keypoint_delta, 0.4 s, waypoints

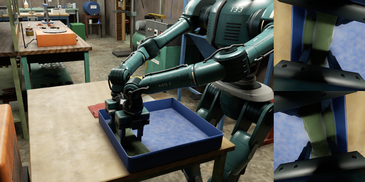R -52 498 851, 3 100 -8, -92 0 -40, 52. L -13 497 764, -4 100 8, 93 1 38, 52. Base. Camera 518, 1 37 93, 100 -2 0

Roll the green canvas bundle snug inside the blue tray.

R493501497492501498500499501 L493503497493501497501499502 B500500500
